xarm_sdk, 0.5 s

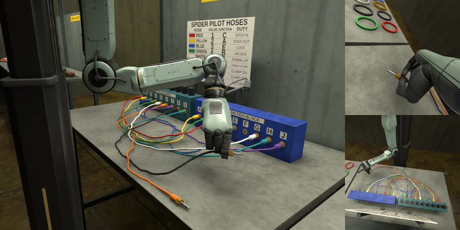R 387 -185 84, 14 6 -99, -41 -90 -11, 3, tips 23 41 129, 24 70 131, 8 54 76, -13 52 68. Base. Camera 69 -822 415, 24 93 -29, 97 -25 0
arm.set_servo_cartesian([386.8, -185.3, 84.0, -173.6, -5.7, -25.2])
arm.set_gripper_position(19)
arm.move_thumb(22.6, 40.6, 128.5)
arm.move_index(24.2, 70.1, 130.9)
arm.move_middle(8.2, 54.4, 76.2)
arm.move_ring(-13.4, 51.5, 67.8)
base.move(0.0, 0.0, 0.0)

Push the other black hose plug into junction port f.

arm.set_servo_cartesian([431.5, -95.9, 87.9, -171.4, -5.3, -4.1])
arm.set_gripper_position(0)
arm.move_thumb(24.3, 50.6, 123.6)
arm.move_index(25.9, 60.3, 125.8)
arm.move_middle(8.2, 54.5, 76.1)
arm.move_ring(-13.4, 50.7, 68.5)
base.move(0.1, 0.0, 0.0)
